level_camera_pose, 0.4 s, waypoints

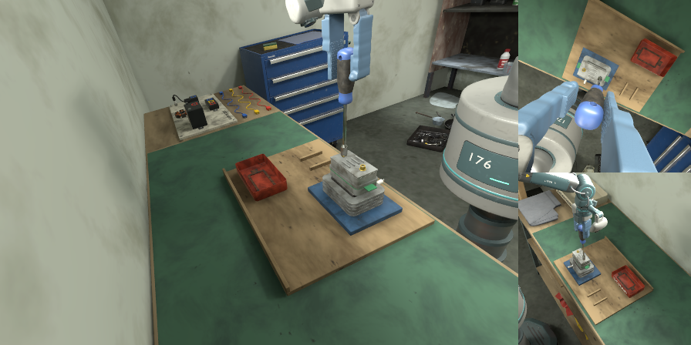R 130 156 527, 1 100 -1, -52 1 86, 43. Base. Camera 1317, -9 57 82, 99 16 0
R532539382501600499448501586043 B500500500

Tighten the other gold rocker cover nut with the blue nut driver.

R530539378501600501400501508043
